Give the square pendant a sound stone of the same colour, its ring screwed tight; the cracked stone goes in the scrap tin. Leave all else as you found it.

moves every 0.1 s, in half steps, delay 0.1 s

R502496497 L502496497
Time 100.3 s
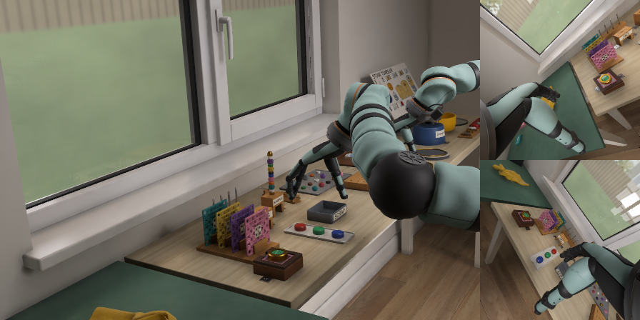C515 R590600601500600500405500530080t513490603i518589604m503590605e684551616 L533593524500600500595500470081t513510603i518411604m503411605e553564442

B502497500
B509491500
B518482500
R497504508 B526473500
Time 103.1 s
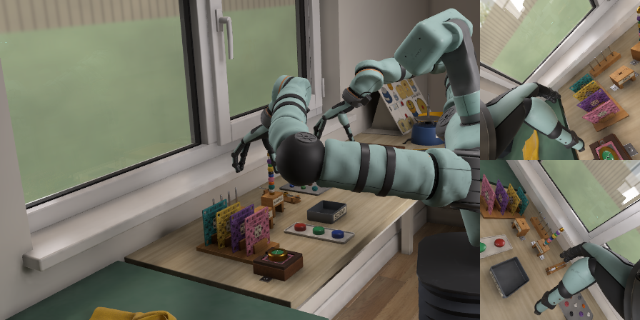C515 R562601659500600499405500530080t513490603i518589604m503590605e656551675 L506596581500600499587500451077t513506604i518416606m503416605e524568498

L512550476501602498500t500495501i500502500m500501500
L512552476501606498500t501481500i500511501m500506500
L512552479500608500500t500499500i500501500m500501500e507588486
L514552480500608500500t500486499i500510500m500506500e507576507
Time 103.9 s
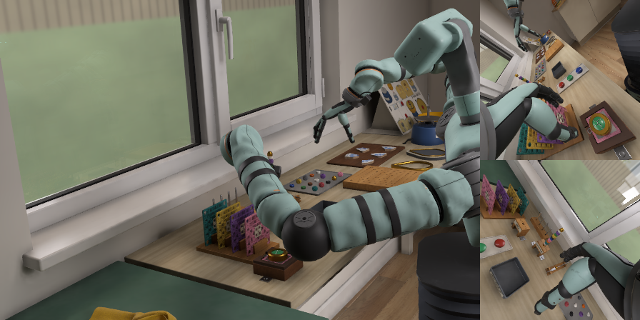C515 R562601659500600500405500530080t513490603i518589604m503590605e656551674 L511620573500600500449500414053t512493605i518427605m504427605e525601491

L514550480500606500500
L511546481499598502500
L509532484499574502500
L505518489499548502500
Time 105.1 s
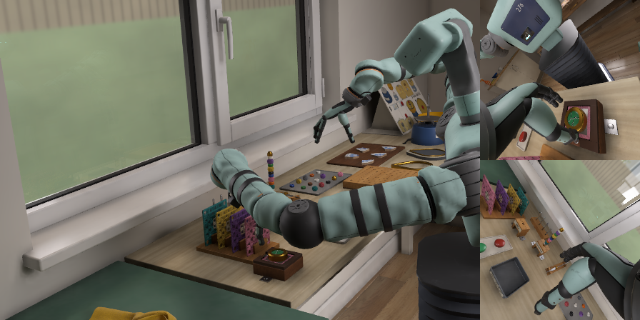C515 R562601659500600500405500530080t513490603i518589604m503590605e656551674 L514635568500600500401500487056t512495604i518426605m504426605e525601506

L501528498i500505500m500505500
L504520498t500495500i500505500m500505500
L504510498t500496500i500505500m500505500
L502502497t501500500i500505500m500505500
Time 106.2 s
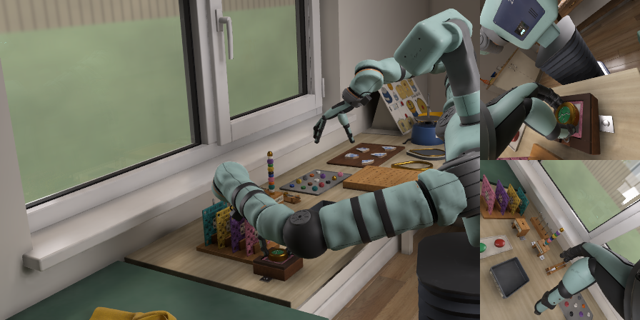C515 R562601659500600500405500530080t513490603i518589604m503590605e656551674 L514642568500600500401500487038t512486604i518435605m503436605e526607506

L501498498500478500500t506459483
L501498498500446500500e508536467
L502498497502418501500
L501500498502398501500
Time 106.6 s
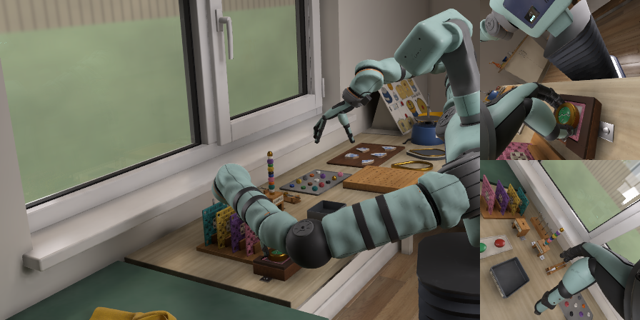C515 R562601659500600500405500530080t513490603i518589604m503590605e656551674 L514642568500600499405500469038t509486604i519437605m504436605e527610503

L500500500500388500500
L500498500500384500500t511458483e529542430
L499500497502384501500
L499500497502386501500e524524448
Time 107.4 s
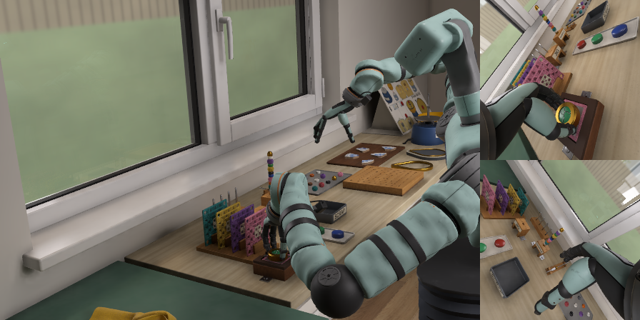C515 R562600659500600500405500530080t513490603i518589604m503590605e656551675 L514642568500600499541499409038t512487604i519436605m503437605e535622479

L501500498500384500500e489502561
L502500497502386501500
L501498498501406503500
L500498500499434502500e479470551
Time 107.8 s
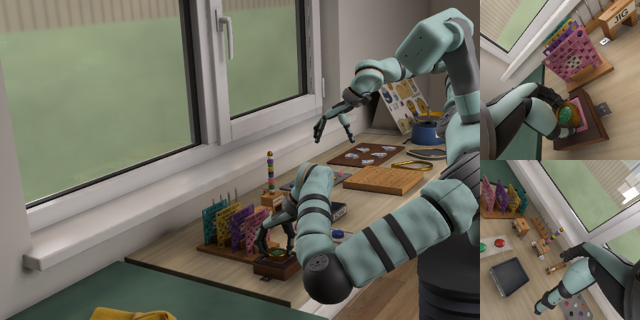C515 R562601659500600500405500530080t513490603i518589604m503590605e656551675 L514642568501600500598499481038t513487604i519436605m503437605e533622490

L503498499499448502500e469436534
L501498498499452502500e462408530
L505500503498454499500e459352538
L508500503498460499500e470280557
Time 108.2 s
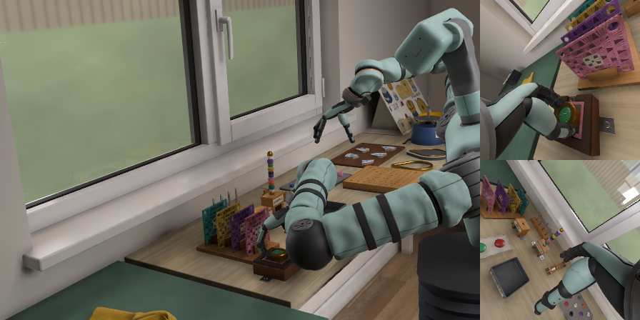C515 R562601659500600500405500530080t513490603i518589604m503590605e656551675 L514642568500600500598500520038t512487604i519436605m503437605e527608498

L506502499498464499500e508254583
L502500497501464498500t509460483i498530490e547290601
L498498496501464498500e560358595
L498498496500466500500e560414585
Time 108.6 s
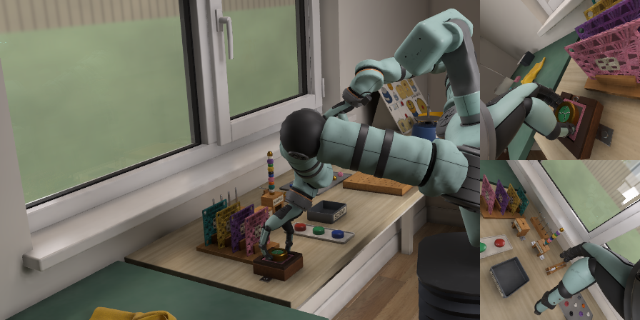C515 R562600659500600500405500530080t513490603i518589604m503590605e656551674 L514642568500600500589500547038t513485604i517435605m503436605e528561515

L498498496500468500500e552448573
L498498499500466500500t503466489i501524494m501512497e546468564
L499498497500452500500t500486498i501509499m500504499e550480571
L498498499500438500500t499500500i500499500m500499500e554490576
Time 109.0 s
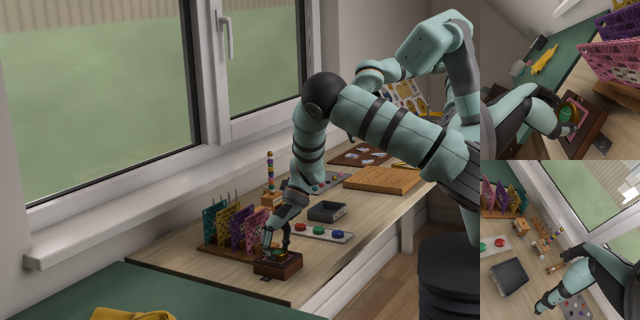C515 R562601659500600500405500530080t513490603i518589604m503590605e656551675 L514642568500600500576500565037t516486604i516435605m503437605e539547531

L499496502500456500500t499500500i499498500m500498500e537500552
L500496500500484500500t500500499i499497500m500497500
Lt501501500i499498500m500498500
Lt501504499i500495500m501495500
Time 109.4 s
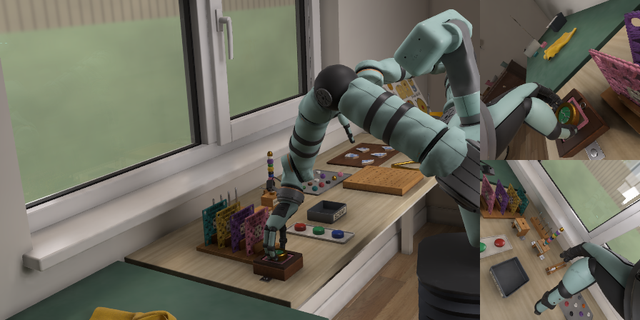C515 R562601659500600500405500530080t513490603i518589604m503590605e656551674 L513642568500600500553500585044t514489604i516432605m502434605e547545541

Lt499507500i501494500m501494500
L503498499t498505500i502496500m501496500
L503498499500514500500t498504500i501496500m500496500
L501496498500542500500t499505500i501494500m500493500
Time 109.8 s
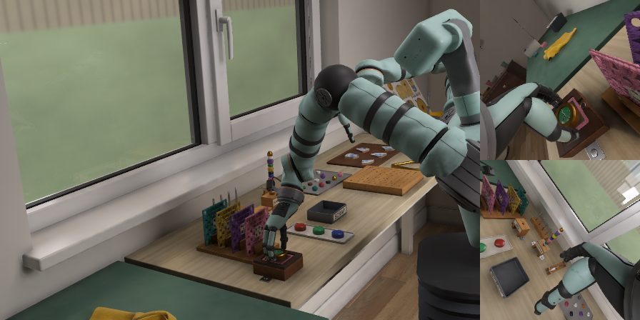C515 R562600659500600500405500530080t513490603i518589604m503590605e656551674 L514642568500600500554500584055t514495604i517427605m503429605e547545541

L499494497500568500500i501496500m500494500
L501494496500590500500
L502496497500604500500t500501500e460490424
L503498499501608498500e426522378
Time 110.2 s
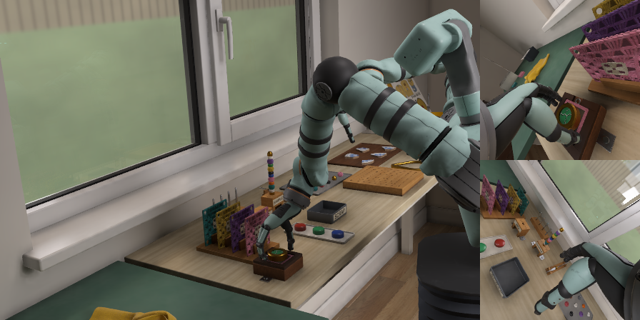C515 R562601659500600500405500530080t513490603i518589604m503590605e656551674 L514642568500600499591500541064t513499604i518423605m503423605e546540535

L500498500503608499500e419550354
L497498498502606501500
L498496496502606501500
L501494498503608499500
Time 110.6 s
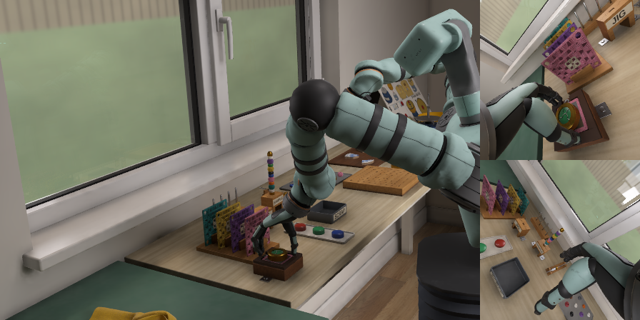C515 R562601659500600500405500530080t513490603i518589604m503590605e656551674 L513642568500600499592499462065t513499604i518423605m503422605e532546508

L501498498503608499500e498508440
L501500498500608500500
L500498500502606501500
L496494502504606501500e522464581
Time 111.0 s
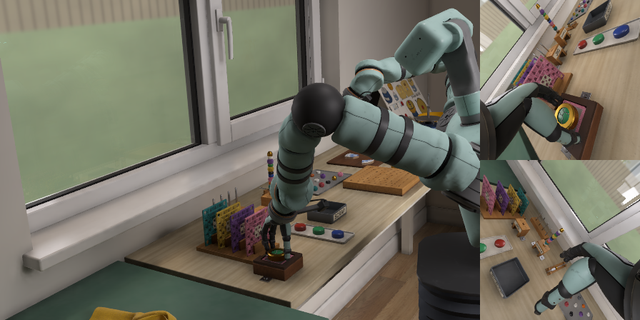C515 R562600659500600500405500530080t513490603i518589604m503590605e656551674 L514642568500600499544499410065t513500604i518423605m503422605e532546496

L497492501503606499500e500506553
L503498492497608498500e478542524
L500500493497608501500e467564509
Re492504504 L499500494499606502500e464580509
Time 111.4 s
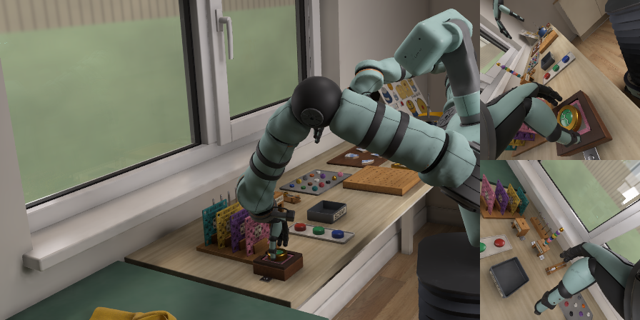C515 R562601659500600500405500530080t513490603i518589604m503590605e656551674 L514641569500600500454500411065t513499604i518423605m503422605e533545506

L499498494500606500500e472578527
L501500496498606499500
L502498497497606501500
L504496498499606502500e507538578
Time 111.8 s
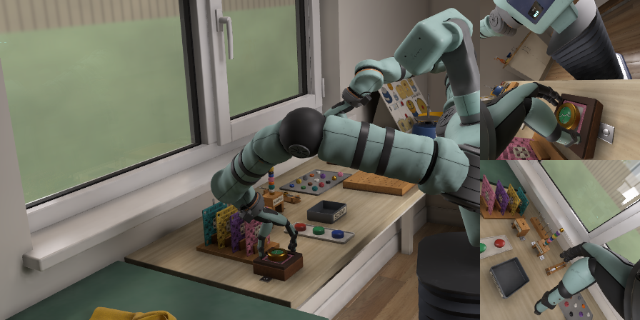C515 R562600659500600500405500530080t513490603i518589604m503590605e656550674 L514642568500600500404500472065t513499604i518423605m503422605e528559512

L503496499500608500500
L504498498498608499500
L504498498499608502500t500493500i500506500m500505500e523508562
L502498497499608502500
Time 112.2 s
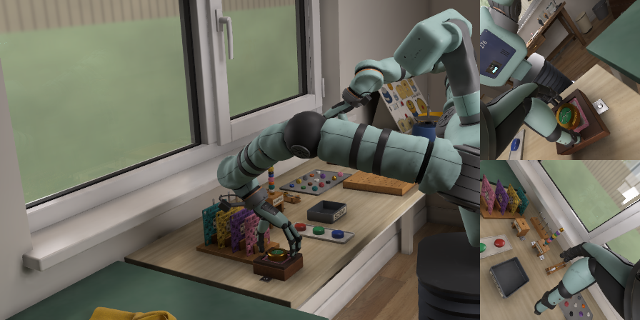C515 R562601659500600500405500530080t513490603i518589604m503590605e656551674 L514642568500600500414500551064t513499604i518423605m503423605e531564528

L502500497499600502500i500506500m500505500
L502500497500586500500t500495500i500506500m500505500
L501500498500562500500t500495500i500506500m500505500
L501498498499530502500t500495500i500505500m500505500
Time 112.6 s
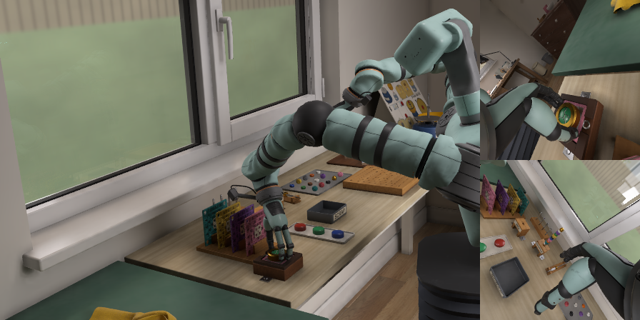C515 R562601659500600500405500530080t513490603i518589604m503590605e656551674 L514642568501600500467500594049t513492604i518431605m503429605e535561535

Lt500495500i500505500m500505500
Lt500501500i500505500m500505500
Li500499500m500505500
Lt500499500i499500500m501500500
L501498498500496500500t500493500i500504500m500501500
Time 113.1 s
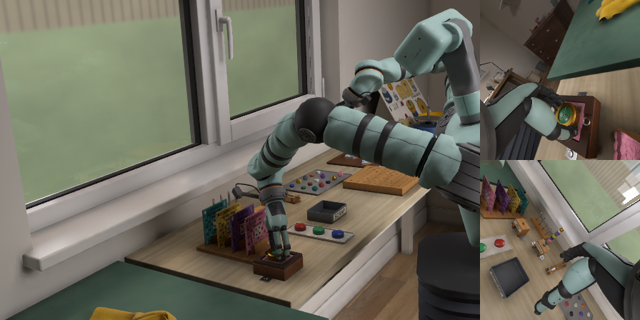C515 R562601659500600500405500530080t513490603i518589604m503590605e656551674 L514642568500600499474501597043t513490604i518434605m503435605e536559536

L501498498500470500500t500486499i500509499m500503499
L502498497502440501500t501483497i500511498m500506498
L502498497502412501500i499511498
L502498497501394498500t502483497i499512498m500507498
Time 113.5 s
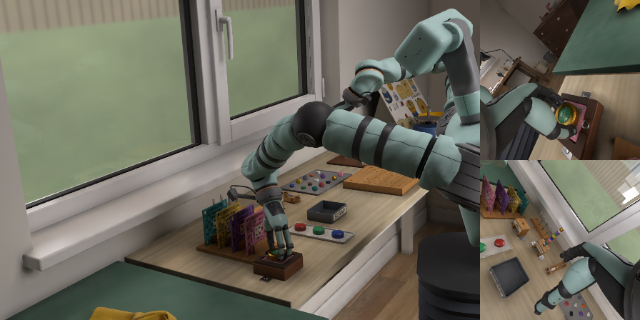C515 R562601659500600500405500530080t513490603i518589604m503590605e656551674 L514642568500600499459500591041t512488604i518435605m503435605e535562535

L502498497501386498500m500507499
L501498498500384500500e472514432
L501498498502384501500
L501498498502384501500
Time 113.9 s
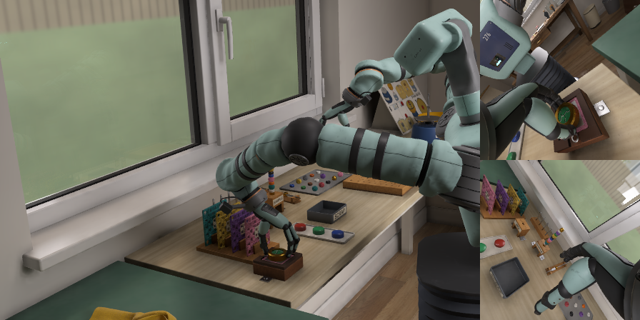C515 R562601659500600500405500530080t513490603i518589604m503590605e656551674 L514642568500600499403500523040t512488604i518435605m503436605e528567523

L501498498503384499500
L501498498503384499500e497476410
L501498498502384501500
L501498498500382500500
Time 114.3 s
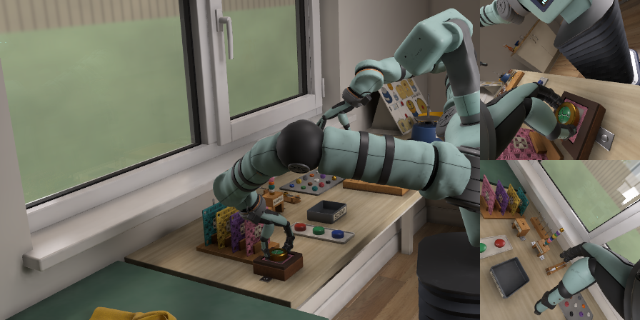C515 R562601659500600500405500530080t513490603i518589604m503590605e656551674 L514642568500600500420500440039t513488604i518436605m503436605e525563502

L501498498502382501500
L503498499502384501500
L504498501501386498500
L503498502501386498500
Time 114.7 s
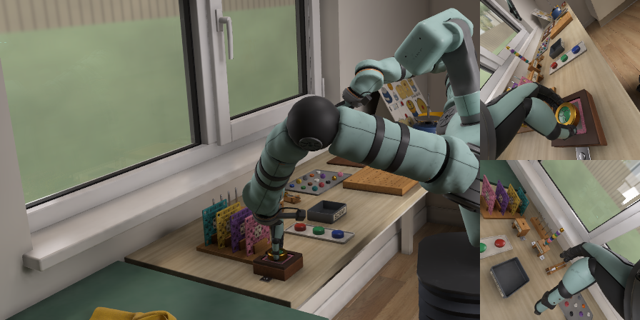C515 R562600659500600500405500530080t513490603i518589604m503590605e656551674 L514642568500600500497500400039t513488604i518436605m503436605e531549495

L500496500499396502500e545442597
L499496497498408503500t504482497i499510498m500505499
L499498497499410502500e526486567
L501498498499398502500e513504555
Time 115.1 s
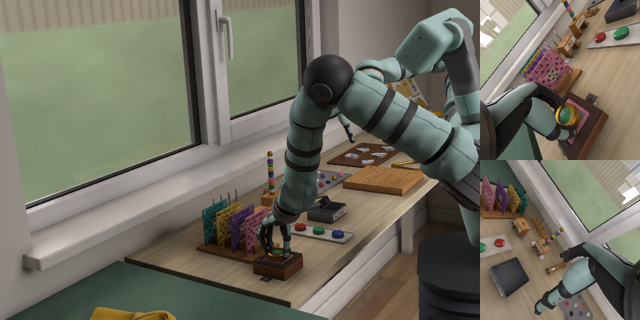C515 R562601659500600500405500530080t513490603i518589604m503590605e656551674 L513642569501600501569500428040t512489604i518437605m503437605e540536514

L501498498499388502500e500520546
L501498498500386500500e488536538
L504500498498386499500e498534552
L504498498498384499500
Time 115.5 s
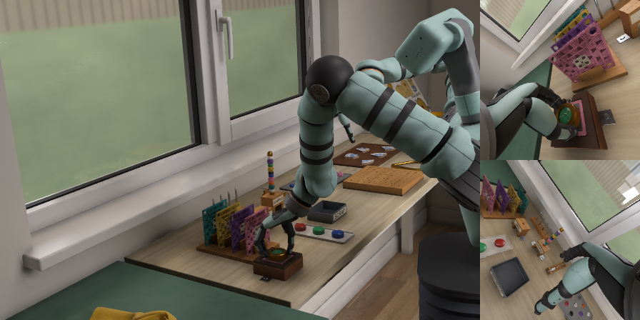C515 R562601659500600500405500530080t513490603i518589604m503590605e656551674 L513642568500600501600500501040t513489604i517437605m503438605e540539523

L503498499498388499500t500487498i500506499m500502499
L504498501500406500500t500497500i500501500m500501500
L504498501500430500500t500501500i500499500m500499500e517522546
L503498499500462500500t501502500i500499500m500499500
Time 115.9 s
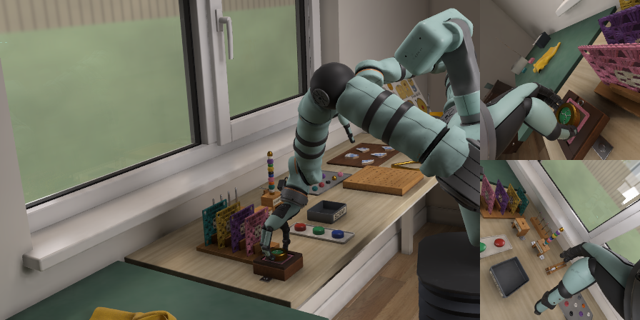C515 R562601660500600500405500530080t513490603i518589604m503590605e656551674 L513642568500600500567500574041t513490604i517436605m503437605e545543537

Lt501502500i500499500m500498500
Lt500502500i500498500m500498500
Lt500504500i500494500m500493500
Lt499501500
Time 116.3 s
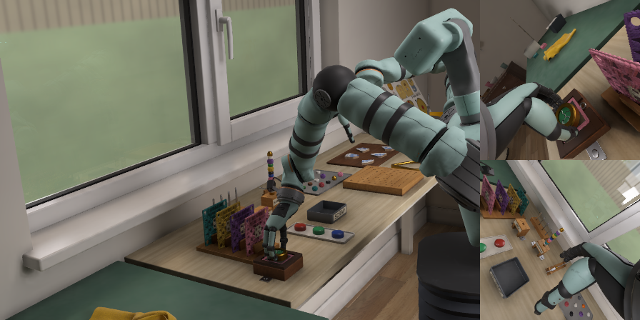C515 R562601659500600500405500530080t513490603i518589604m503590605e656551674 L514642568500600500554500584045t514492604i517434605m503435605e546545540

hold
L502496497m501499500
hold
Lt500499500
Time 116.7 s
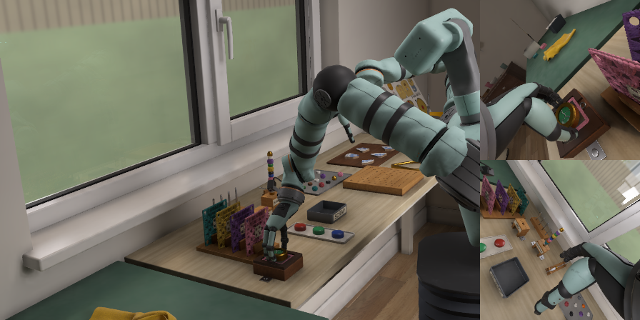C515 R562601659500600500405500530080t513490603i518589604m503590605e656551674 L514642568500600500554500584052t513493604i517429605m503429605e547545540

hold
hold
L501494498500530500500t500504500i500496500m500496500
L501492498500562500500t500506500i500494500m500493500
L501492498502584501500m500494500
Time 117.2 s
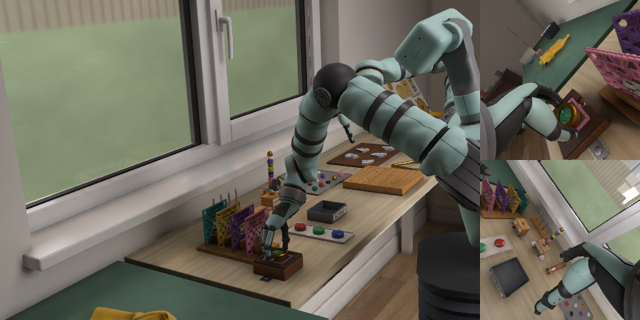C515 R562601659500600500405500530080t513490603i518589604m503590605e656551674 L514642568500600499567500574055t513494604i517427605m504427605e547543539

L502494497501600498500
L502496497499606497500e441510396
L501498498501608498500e419546361
L498498499504608501500e433556358
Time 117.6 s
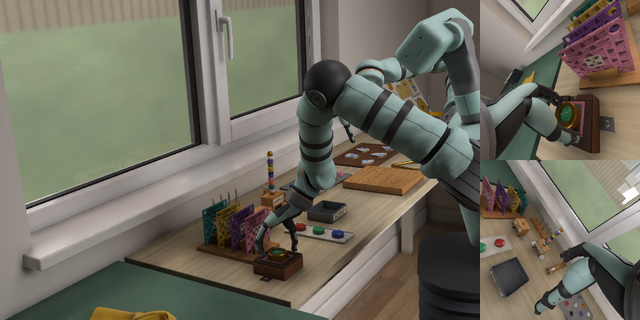C515 R562600659500600499405500530080t513490603i518589604m503590605e656551674 L514641568501600499598499518063t513498604i517423605m504422605e540540524

L497496498503606502500
L499496497502606501500
L502498497500608500500
L501500498501608498500e509484480
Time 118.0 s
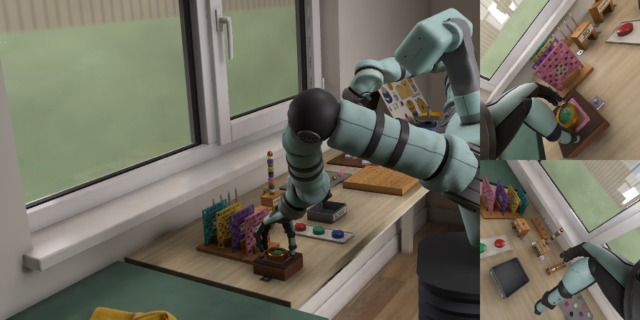C515 R562600659500600500405500530080t513490603i518589604m503590605e656550674 L514641568500600499580499440063t513499604i517423605m504422605e531549497

L500500500503606499500
L496492502504596501500e528450583
L496490499502586501500e515478566
L503496495498588499500e492518536
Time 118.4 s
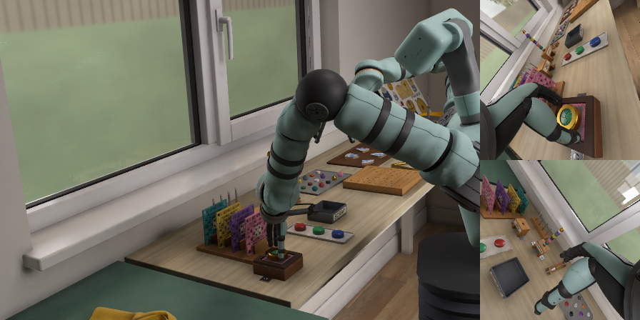C515 R562601659500600500405500530080t513490603i518589604m503590605e656550674 L514641569499600501506501400063t513499604i517423605m504422605e535541502

L503498495498598499500e475546515
L502500494498604499500e465568505
Re495502504 L501498496500606500500e464578509
L501498496500608500500e473576532
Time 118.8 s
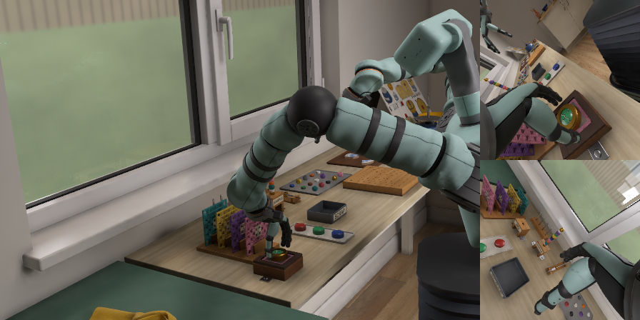C515 R562601659500600500405500530080t513490603i518589604m503590605e656551674 L514641568500600500436500423063t513499604i517423605m504422605e531549506

L502498494497608501500
L505500496497606501500
L504498498500606500500e508538576
Re493512510 L504496498500608500500
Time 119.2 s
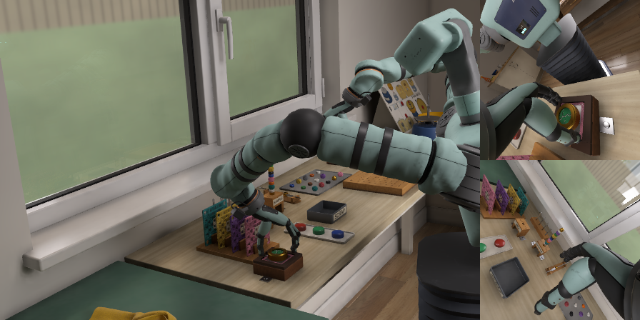C515 R562601659500600500405500530080t513490603i518589604m503590605e656550674 L514641568500600500401500485063t513499604i517423605m504422605e528561517

L504498498498608499500
L504498498497608501500t500494500i500505500m500505500e524508560
L502498497499608502500
L502500497500602500500i500505500m500505500
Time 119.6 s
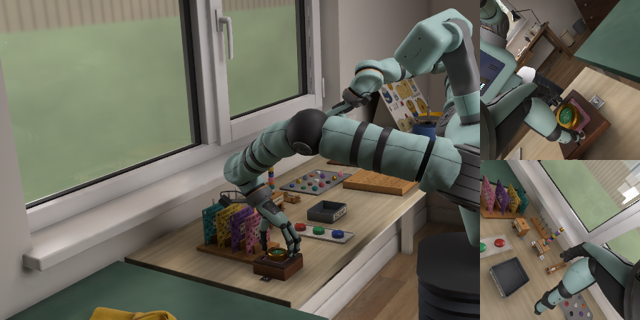C515 R562601659500600500405500530080t513490603i518589604m503590605e656551674 L514641568500600500428500569058t513496604i517426605m504425605e532564531

L502500497500586500500t500495500i500505500m500505500
L502500497499560502500t500495500i500505500m500505500
L502498497499528502500i500505500m500505500
Lt500496500i500505500m500505500
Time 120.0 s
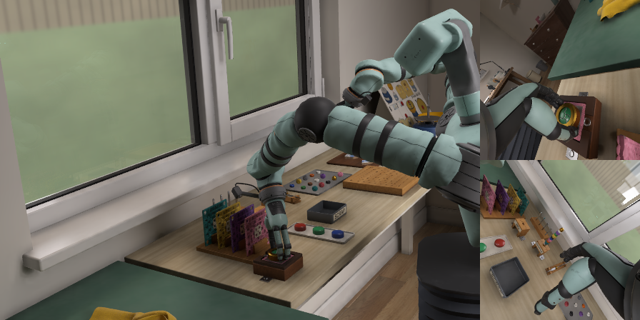C515 R562600659500600500405500530080t513490603i518589604m503590605e656551674 L514642568500600500473500596048t513491604i517431605m504430605e536559536

Lt499501500i500505500m500505500
Li500502500m500505500
Li500499500m500502500
L502496497500496500500t500493500i500503500
L504498498500472500500t501485499i500508499m500502499
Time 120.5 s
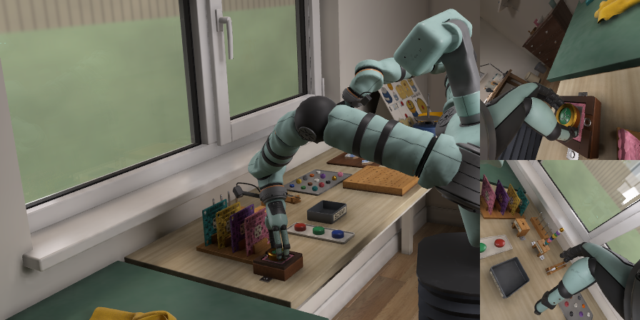C515 R562601659500600500405500530080t513490603i518589604m503590605e656551674 L514642568500600500476500597044t513491604i517435605m504436606e537559536

L503498499502440501500t501481497i500511498m500504498
L501498498502412501500m500505498
L502498497501394498500t501483497i500512498m500507499
L502498497501386498500m500507499
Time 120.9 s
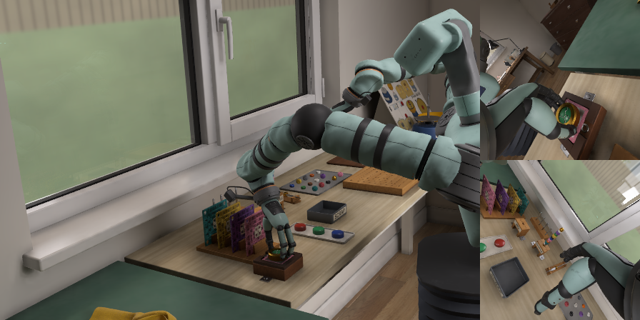C515 R562601659500600500405500530080t513490603i518589604m503590605e656551674 L514642568499600500439500579040t513488604i518435605m504435605e534563533

L502498497500384500500t502483497i499512498
L502498497500386500500
L502498497502386501500e480494410
L502498497502384501500
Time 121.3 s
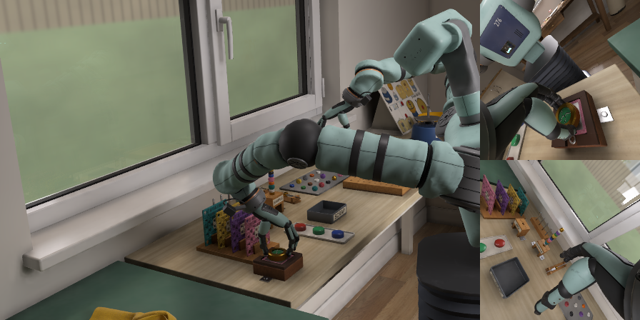C515 R562601659500600500405500530080t513490603i518589604m503590605e656551674 L514642568500600499400500504039t512488604i518436605m503436605e527567518

L501498498502384501500
L501498498502384501500
L501498498502384501500
Re492506504 L501498498502384501500e523442467
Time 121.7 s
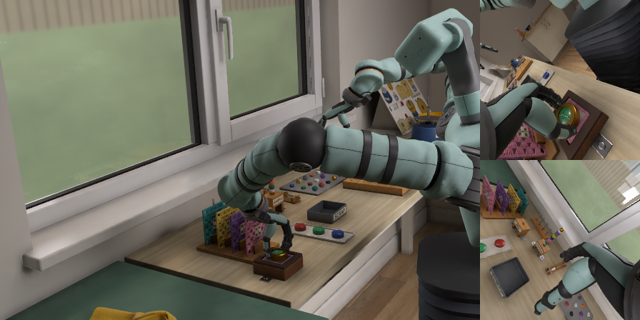C515 R562601659500600500405500530080t513490603i518589604m503590605e656551674 L514642568500600499433499425039t512488604i518436605m503436605e526561498

L503498499502384501500
L504498501502384501500
L503498499502386501500
L501496498501400503500t504482497e544440591
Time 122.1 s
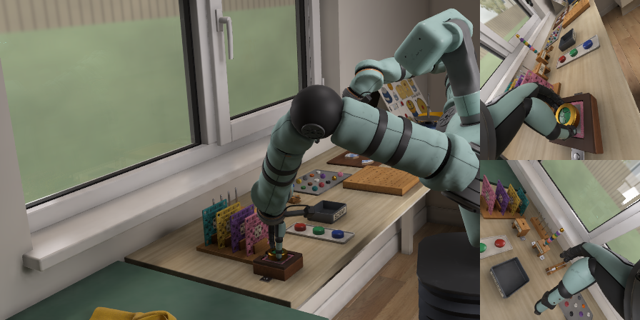C515 R562600659500600500405500530080t513490603i518589604m503590605e656551674 L514642569501600500516500401039t511489604i518437605m503437605e533544499

L501496496499416502500e531470570
L500498493497422501500e525484562
L501498496499412502500e519496557
L501498498498396503500e506512551
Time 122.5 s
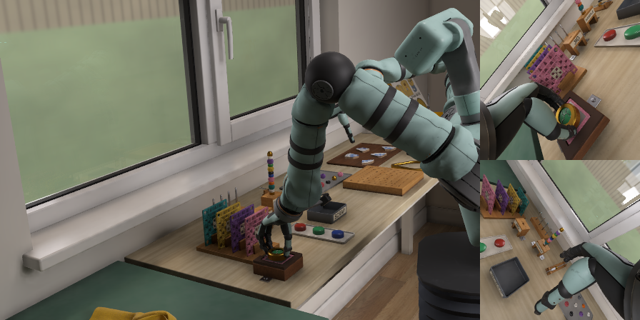C515 R562601659500600500405500530080t513490603i518589604m503590605e656551675 L513642568501600501576500435039t513489604i518437605m503437605e541535514

L502498497497386501500e492530543
L503498495497384501500e495534550
L503498495496386499500
L505498496498388499500t503484498i499509498m500504499
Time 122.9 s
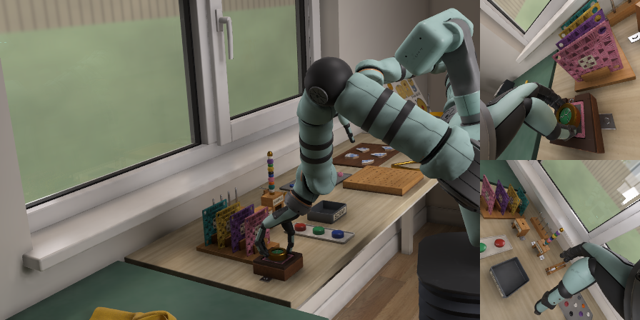C515 R562600659500600500405500530080t513490603i518589604m503590605e656551675 L513642568500600501599500513039t513489604i518437605m503437605e541540524

L504498498499398502500t501493500i500504500m500501500
L504498498497416501500t499500500i500499500m500499500
L504498498498450499500t500501500
L503498499500482500500t500502500i500499500m500499500
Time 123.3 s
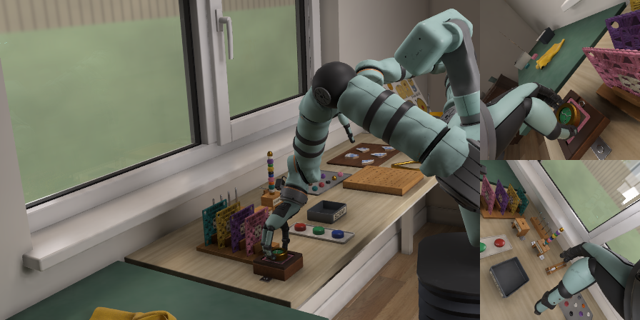C515 R562601659500600500405500530080t513490603i518589604m503590605e656551675 L514642568500600500563500578041t513489605i518436606m503436605e546543538

Lt500503500i500499500m500498500
Lt500505500i500496500m500495500
Lt500502500i499494500m500493500
Lm500495500
